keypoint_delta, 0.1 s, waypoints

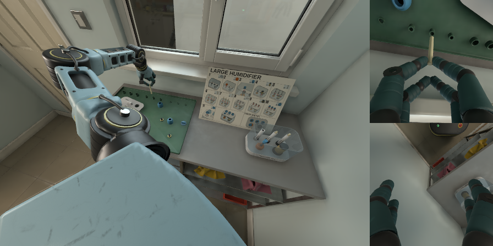R 423 270 -13, 0 100 0, -59 0 81, 112, tips 19 -66 131, 19 66 131, -19 66 131, -19 -66 131. L -224 461 691, 3 93 37, -100 0 6, 3, tips 18 8 131, 19 -12 132, -19 -7 131, -19 4 131. Base. Head 54 52. Camera 604, 0 79 61, 100 0 0

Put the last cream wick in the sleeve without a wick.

R500500499500500501500500501i500500500m500500500 L530430460505500500495500500t500493497i500513495m500509496r500491495 B500500500 E499500
